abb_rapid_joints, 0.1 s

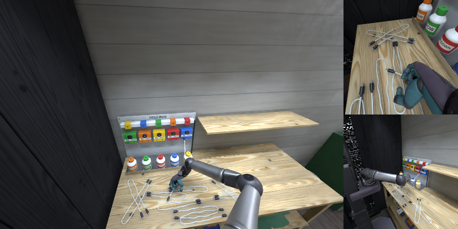R joints 48 97 69 84 -63 59 -18, 491 47 54, -55 3 -84, 54 77 -33, 13, tips 17 27 106, 17 67 108, 6 44 75, -10 40 66, -21 39 59. Torso joints 835. Base. Camera 33 141 929, 87 -11 -47, -13 -99 0
MoveAbsJ [47.7,97.1,69.0,83.5,-63.2,58.8,-18.0], vmax, fine, tool0;
g_MoveTo 13.2;
Set_thumb [17.1,27.1,106.1];
Set_index [17.2,66.7,107.9];
Set_middle [6.0,43.9,74.8];
Set_ring [-9.6,40.3,65.6];
Set_little [-21.5,38.8,59.3];
Set_torso [835.2];
Set_base [0.0,0.0,0.0];

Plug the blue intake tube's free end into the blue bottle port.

MoveAbsJ [45.8,96.8,68.0,80.9,-63.3,60.4,-18.6], vmax, fine, tool0;
g_MoveTo 13.3;
Set_thumb [17.5,27.1,105.9];
Set_index [17.0,66.4,107.9];
Set_middle [6.0,43.9,74.7];
Set_ring [-9.7,40.3,65.1];
Set_little [-21.0,39.0,59.2];
Set_base [0.1,0.1,0.0];
